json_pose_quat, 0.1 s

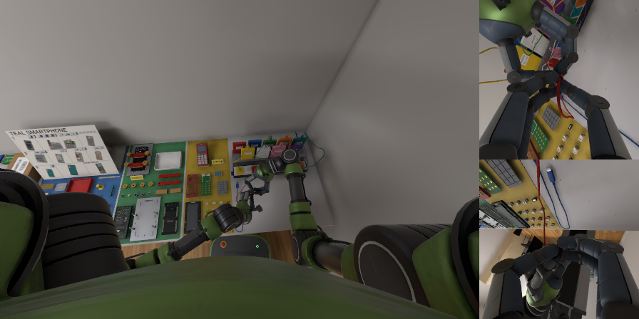R 356 -48 146, -53 38 -76, -17 -92 -34, 1, tips 0 -9 129, 12 6 129, -12 10 131. L 336 -38 157, 79 -27 -54, -61 -42 -67, 0, tips 0 5 144, 12 -9 146, -12 -2 144. Base. Head 3 62. Camera 96 3 953, 47 2 -88, 5 -100 0
{"right": {"position": [0.356, -0.048, 0.146], "rotation": [0.191, -0.938, 0.033, 0.288], "gripper": 0.001, "thumb": [0.000, -0.009, 0.129], "index": [0.012, 0.006, 0.129], "middle": [-0.012, 0.010, 0.131]}, "left": {"position": [0.336, -0.038, 0.157], "rotation": [0.142, -0.709, 0.519, -0.456], "gripper": 0.000, "thumb": [0.000, 0.005, 0.144], "index": [0.012, -0.009, 0.146], "middle": [-0.012, -0.002, 0.144]}, "base": [0.000, 0.000, 0.000], "head": [0.049, 1.080]}

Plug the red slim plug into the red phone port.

{"right": {"gripper": 0.000, "thumb": [0.000, -0.006, 0.127], "middle": [-0.012, 0.005, 0.128]}, "left": {"thumb": [0.000, -0.024, 0.123], "index": [0.012, 0.019, 0.130], "middle": [-0.012, 0.018, 0.131]}, "head": [0.048, 1.079]}
